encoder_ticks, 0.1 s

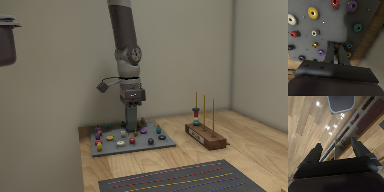R joints -13 9 32 121 0 19 13, 326 -126 221, 0 0 -100, 0 100 0, 94. L joints 76 56 27 87 0 10 -30, 153 551 22, 0 -1 -100, -70 71 0, 17. Torso joints 811. Base. Camera 590 -124 291, -49 85 -21, 87 49 -4
1900,2145,2410,3424,2049,2261,2195,94,2908,2689,2353,3039,2043,2164,1703,17,811,0,0,2048

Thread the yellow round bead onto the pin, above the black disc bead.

1901,2145,2410,3425,2049,2261,2194,94,2906,2661,2352,3058,2043,2173,1703,14,811,0,0,2048
